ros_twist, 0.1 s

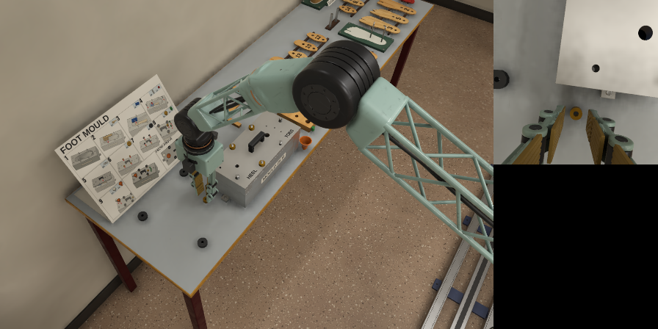R 994 -4 55, 0 0 -100, -100 1 0, 35. Base. Camera 428 548 1187, 36 -50 -79, -81 -59 1

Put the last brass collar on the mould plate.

twist: {linear: {x: 0.001, y: 0.000, z: -0.074}, angular: {x: 0.00, y: 0.00, z: 0.00}}
gripper: {position: 0.035}
cmd_vel: {linear: {x: 0.000, y: 0.000}, angular: {z: 0.00}}
